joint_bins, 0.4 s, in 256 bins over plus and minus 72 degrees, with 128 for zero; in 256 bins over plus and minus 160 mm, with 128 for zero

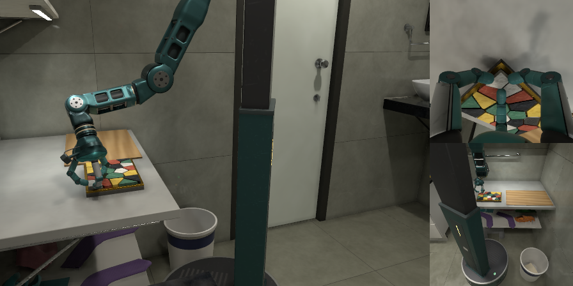R joints -37 22 58 38 -90 76, 356 287 28, 0 -3 -100, 74 -68 2, 27, tips 0 -23 136, 19 11 137, -18 10 136. Torso joints 810. Base. Camera -193 1190 470, 18 -94 -29, -98 -19 1

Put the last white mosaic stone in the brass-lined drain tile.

128 129 126 128 129 127 49 128 123 130 133 133 131 122 132 131 128 128 128 128
